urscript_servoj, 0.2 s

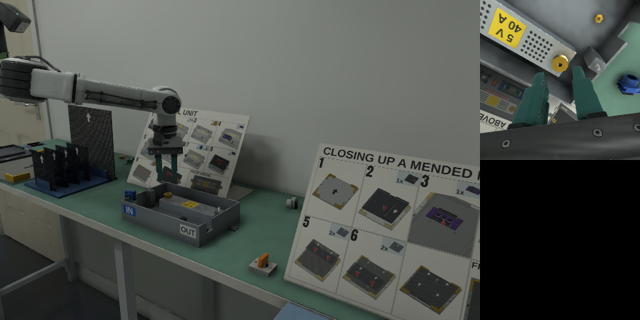R joints 64 90 -102 59 -84 79 102, 853 -318 102, 0 0 -100, -96 29 0, 31. Torso joints 445. Base. Camera 579 -1300 452, 45 85 -29, 89 -46 1
servoj([1.1099, 1.5625, -1.7875, 1.0261, -1.4609, 1.3827, 1.7759])
rq_move(170)
set_torso([0.445])
set_base([0.000, 0.000, 0.0000])

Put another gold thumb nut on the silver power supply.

servoj([1.1265, 1.6010, -1.7778, 1.1097, -1.4608, 1.3929, 1.8149])
rq_move(119)
set_base([0.000, 0.000, -0.0004])
